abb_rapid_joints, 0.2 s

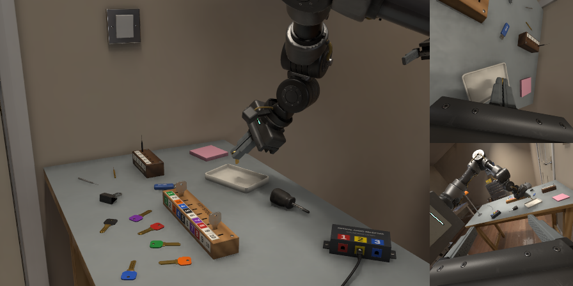R joints 75 30 -58 85 -57 46 -113, 535 -35 269, -31 93 -18, 94 27 -20, 110. L joints -56 136 25 111 -44 -32 57, 584 490 79, 56 36 -75, 82 -10 56, 1. Torso joints 702. Camera -319 1002 452, 85 -43 -32, -45 -89 0
T_ROB_R: MoveAbsJ [75.3,30.3,-57.6,85.1,-57.4,46.4,-113.0], vmax, fine, tool0;
T_ROB_R: g_MoveTo 110.0;
T_ROB_L: MoveAbsJ [-56.3,135.9,24.5,110.7,-44.3,-32.1,57.3], vmax, fine, tool0;
T_ROB_L: g_MoveTo 0.9;
Set_torso [701.5];

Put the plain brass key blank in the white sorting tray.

T_ROB_R: MoveAbsJ [75.3,30.2,-57.7,84.9,-57.4,46.5,-113.1], vmax, fine, tool0;
T_ROB_L: MoveAbsJ [-58.7,136.7,25.0,109.3,-42.9,-33.0,57.5], vmax, fine, tool0;
T_ROB_L: g_MoveTo 0.3;
